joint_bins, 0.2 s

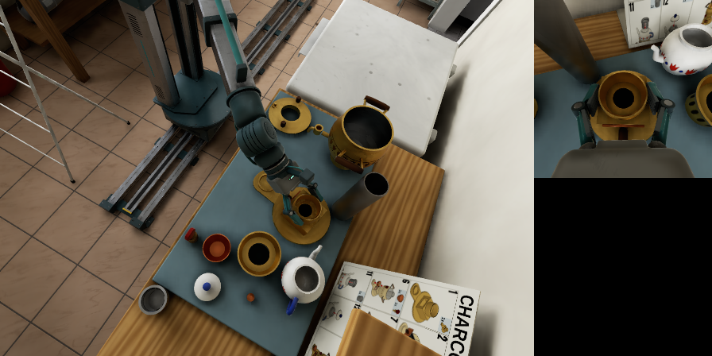R joints 43 83 164 169 40 -39 129, 810 -578 76, 80 -18 -57, -23 -97 -1, 72. Torso joints 658. Camera 745 -833 718, -9 39 -91, 88 47 11

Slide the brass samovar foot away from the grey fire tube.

132 128 127 127 139 116 109 155 128
